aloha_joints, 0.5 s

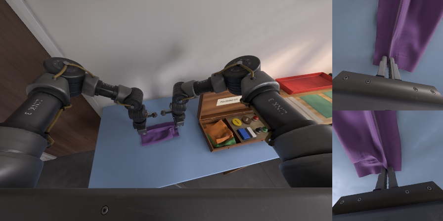R joints 90 3 -124 87 -56 2 71, 504 -68 15, 0 0 -100, 98 22 0, 6. L joints 90 15 -123 104 -58 -8 99, 456 139 15, 0 0 -100, -97 -22 0, 8. Torso joints 741. Base. Head 0 52. Camera 125 0 650, 62 0 -78, 0 -100 0
[1.566, 0.266, -2.151, 1.817, -1.004, -0.138, 1.736, 0.07, 1.568, 0.059, -2.158, 1.519, -0.984, 0.030, 1.245, 0.06, 0.741, 0.000, 0.000, 0.000, -0.001, 0.901]

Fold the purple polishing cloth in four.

[1.578, 0.264, -2.166, 1.791, -0.987, -0.113, 1.717, 0.22, 1.568, 0.050, -2.161, 1.486, -0.982, 0.044, 1.226, 0.22, 0.738, 0.000, 0.000, 0.000, 0.000, 0.901]
